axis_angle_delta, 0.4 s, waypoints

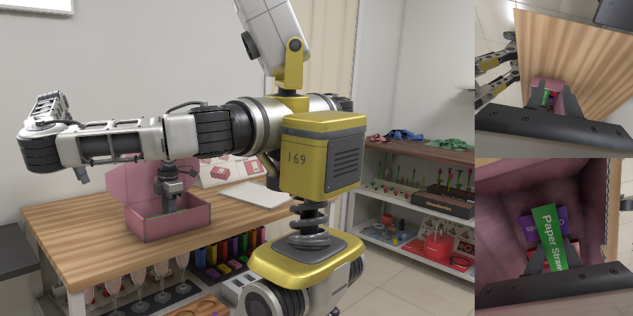R 457 70 41, 0 0 -100, -100 9 0, 36. L 483 323 211, -2 -26 -97, 100 -8 0, 34. Base. Camera -508 647 505, 72 -65 -24, -67 -74 1

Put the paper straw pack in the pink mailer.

right position: 0.0 0.0 -0.5; rotation: 0.44 -0.83 -0.35 0.1; gripper: 5.2
left position: 0.0 0.0 0.0
base: 0.0 0.0 0.0
